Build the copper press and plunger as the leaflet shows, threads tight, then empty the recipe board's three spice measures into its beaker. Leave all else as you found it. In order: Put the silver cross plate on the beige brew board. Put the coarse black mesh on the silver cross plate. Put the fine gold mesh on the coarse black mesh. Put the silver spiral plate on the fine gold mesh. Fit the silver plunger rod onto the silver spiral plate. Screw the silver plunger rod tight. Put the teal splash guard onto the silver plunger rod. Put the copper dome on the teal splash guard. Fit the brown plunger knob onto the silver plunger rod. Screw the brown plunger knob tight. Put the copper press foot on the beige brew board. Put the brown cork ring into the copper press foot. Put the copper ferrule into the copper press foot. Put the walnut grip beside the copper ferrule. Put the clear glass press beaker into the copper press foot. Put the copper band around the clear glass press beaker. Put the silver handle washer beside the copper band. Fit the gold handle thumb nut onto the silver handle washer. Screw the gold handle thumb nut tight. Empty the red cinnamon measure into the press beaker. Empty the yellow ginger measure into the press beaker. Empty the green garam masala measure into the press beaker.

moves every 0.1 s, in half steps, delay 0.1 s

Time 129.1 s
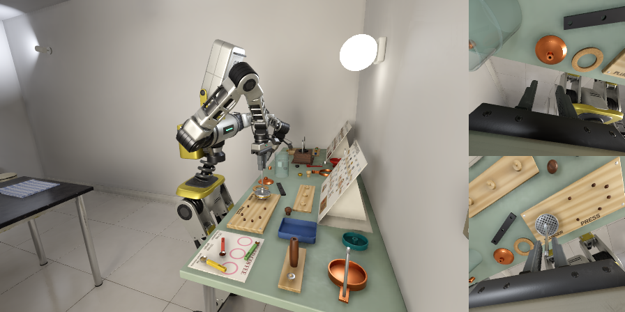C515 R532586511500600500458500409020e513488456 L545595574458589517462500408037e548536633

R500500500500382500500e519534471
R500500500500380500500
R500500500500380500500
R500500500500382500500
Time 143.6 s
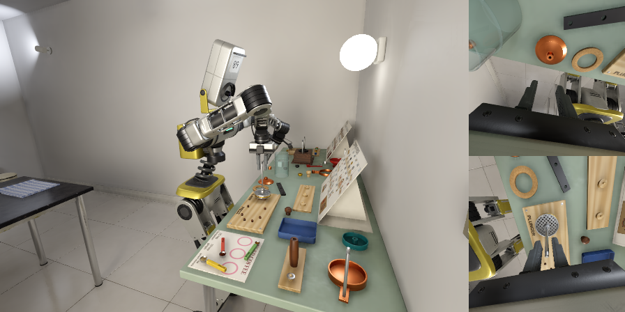C515 R532587510500600500599500489020e521507444 L545595574458589517462500408037e548536633

R500502500500382500500
R502500499500382500500
R500500500500380500500e504520494
R500500500500380500500
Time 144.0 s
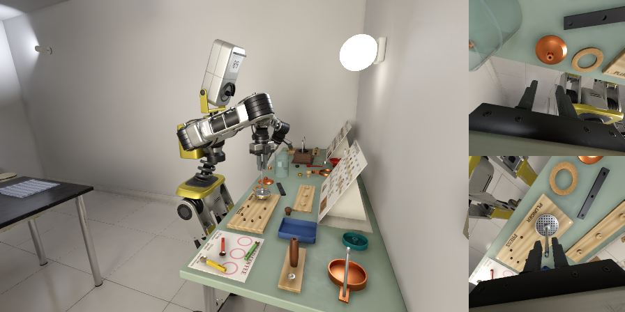C515 R532587510500600500572500569020e523513441 L545595574458589517462500408037e548536633

R500500500498382501500
R501500502500382500500
R501500502500380500500e506518498
R500500500500380500500
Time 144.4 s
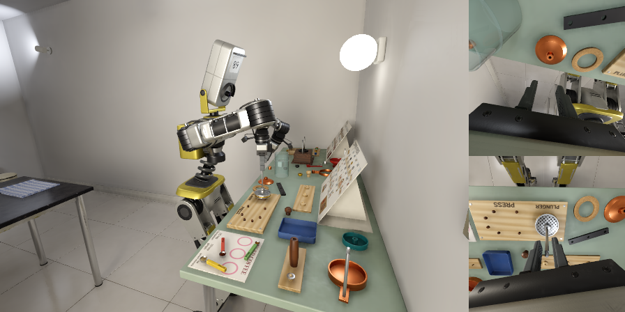C515 R533587511500600500493500600020e524518440 L545595574458589517462500408037e548536633

R500500500500390500500
R500500500500430500500
R500500500500474500480
hold
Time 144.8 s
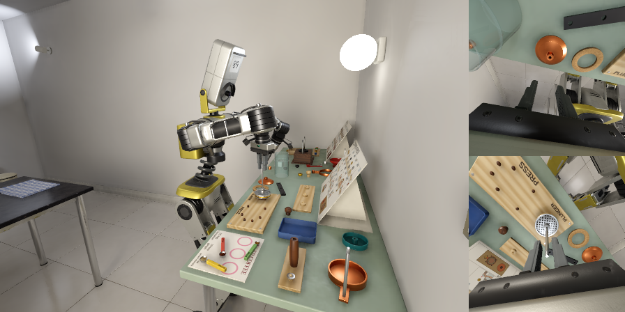C515 R533587511500600500434500575020e524521440 L545595574458589517462500408037e548536633

hold
hold
R500502500500508500500
R500502500500548500500
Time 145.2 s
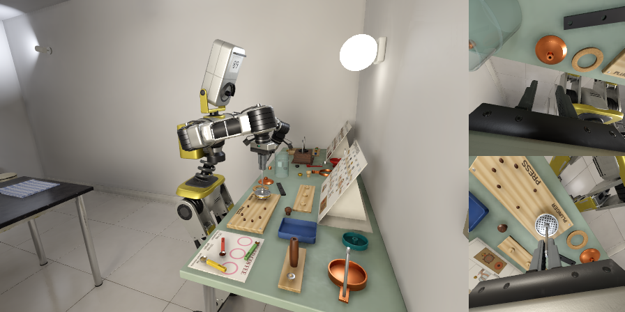C515 R533587511500600500435500576006e524520440 L545595574458589517462500408037e548536633

R500502500500592500500e496480506
R500502500500614500500
R500502500500618500500
R500502500500620500500
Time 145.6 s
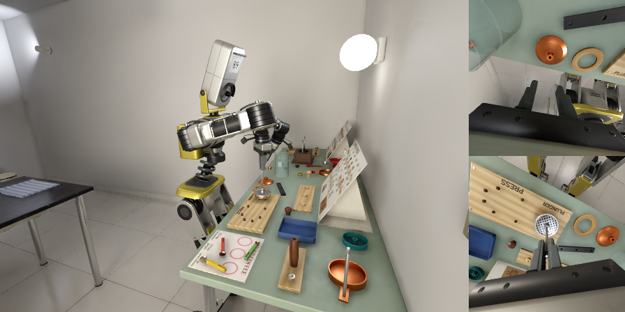C515 R533587511500600500495500600006e523516441 L545595574458589517462500408037e548536633

R500502500500620500500e495474509
R500502500500618500500
R500502500500618500500
R498502501500618500500
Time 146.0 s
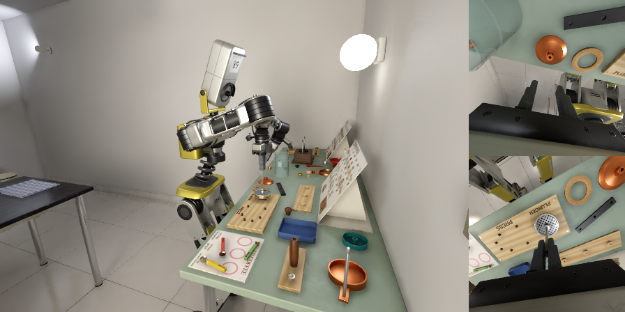C515 R533587510500600500574500567006e522511442 L545595574458589517462500408037e548536633

R498502501500618500500
R498502501502618499500e489468511
R500502500502618499500
R500502500500618500500
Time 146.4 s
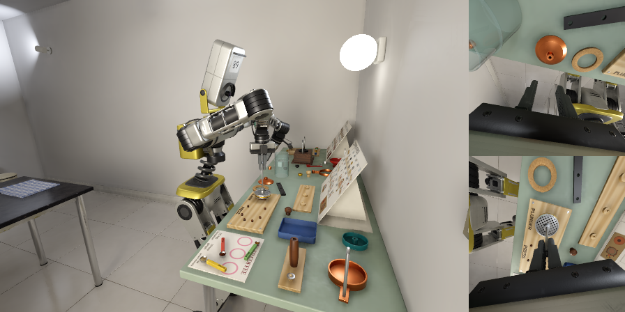C515 R532587510500600500599500487006e520505444 L545595574458589517462500408037e548536633

R500502500500620500500
R500502500500620500500
R500502500500618500500e486462525
R500502500498618501500
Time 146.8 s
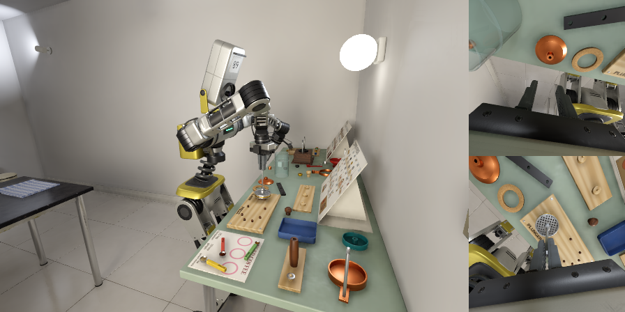C515 R532587510500600501553500415006e518499448 L545595574458589517462500408037e548536633

R498502501498618501500
R498502501500618500500
R500502500500618500500
R500502500500618500500
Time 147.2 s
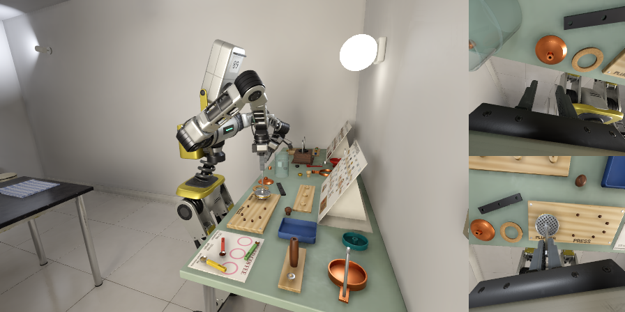C515 R532587511500600500469500405006e514491454 L545595574458589517462500408037e548536633

R500502500500618500500
R500502500500618500500
R501502502498618501500
R501502502498620501500
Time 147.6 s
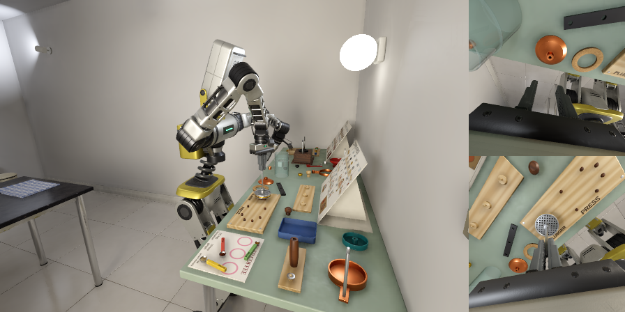C515 R532587511500600500407500463006e510484462 L545595574458589517462500408037e548536633

R500502500500612500500
R499502498500570500500
hold
hold
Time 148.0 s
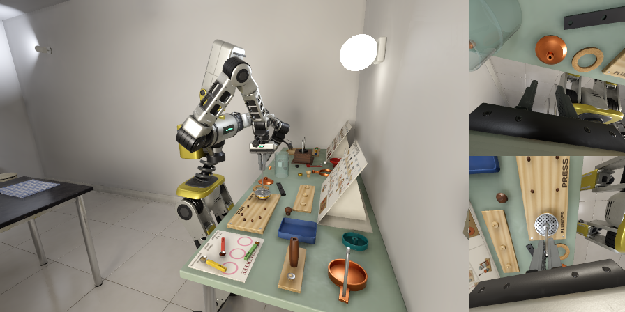C515 R532587511500600500403500526006e506480469 L545595574458589517462500408037e548536633

hold
R500500500498500501514
hold
hold
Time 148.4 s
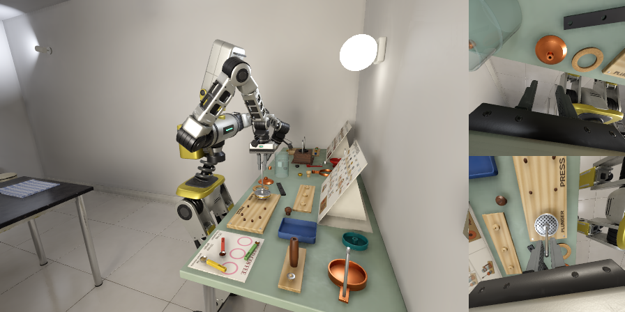C515 R532587511500600500404500527020e506480469 L545595574458589517462500408037e548536633

R500500500
R500500500500474500500
R500500500500428500500
R500500500500398500500
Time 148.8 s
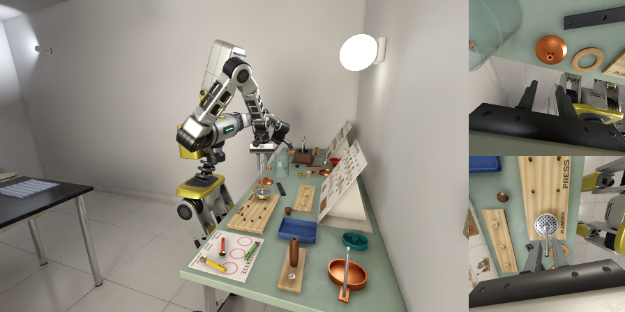C515 R532587511500600500400500503020e507481466 L545595574458589517462500408037e548536633

R499500498500388500500
R500500500500386500500
R500500500500386500500
R500502500500388500500
